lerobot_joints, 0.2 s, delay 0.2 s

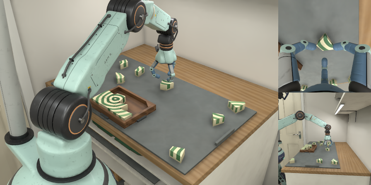R joints -18 53 62 -2 61 69, 615 195 945, 0 0 -100, 63 -78 0, 49, tips 0 -33 134, 28 16 133, -28 16 133. Torso joints 313. Base. Camera -275 -591 1592, 58 63 -52, 73 -69 -3
{"j1.pos": -17.5, "j2.pos": 52.7, "j3.pos": 61.9, "j4.pos": -1.9, "j5.pos": 61.0, "j6.pos": 69.2, "grip.pos": 34, "thumb_x.pos": 0.0, "thumb_y.pos": -32.5, "thumb_z.pos": 133.5, "index_x.pos": 27.9, "index_y.pos": 16.0, "index_z.pos": 133.0, "middle_x.pos": -28.1, "middle_y.pos": 15.9, "middle_z.pos": 133.2, "t1.pos": 313.3, "forward.pos": 0.0, "left.pos": 0.0, "turn_left.pos": 0.0}

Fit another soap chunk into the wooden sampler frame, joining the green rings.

{"j1.pos": -17.4, "j2.pos": 54.9, "j3.pos": 62.2, "j4.pos": -2.0, "j5.pos": 58.4, "j6.pos": 69.2, "grip.pos": 35, "thumb_x.pos": 0.0, "thumb_y.pos": -32.2, "thumb_z.pos": 133.3, "index_x.pos": 28.8, "index_y.pos": 16.4, "index_z.pos": 133.8, "middle_x.pos": -28.4, "middle_y.pos": 16.0, "middle_z.pos": 132.4, "t1.pos": 313.3, "forward.pos": 0.0, "left.pos": 0.1, "turn_left.pos": 0.0}
